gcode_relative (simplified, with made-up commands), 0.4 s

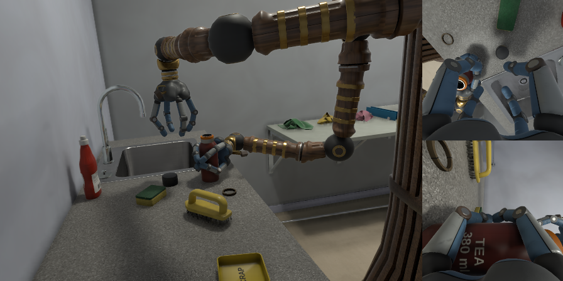R 656 -148 89, 50 87 0, 61 -35 71, 4, tips 0 -12 169, 13 -2 169, 0 12 169, -13 -1 169. L 734 -189 209, -2 0 -100, 86 51 -1, 73, tips 0 47 179, 46 0 179, 0 -46 179, -46 0 179. Camera 555 894 453, 5 -96 -26, -100 -3 -7

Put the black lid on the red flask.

T1 G91 G1 X0.0 Y0.1 Z0.0 A0.0 B0.0 C0.0 S0.0
T2 G91 G1 X46.7 Y6.5 Z-77.1 A0.3 B-0.1 C6.4 S73.8
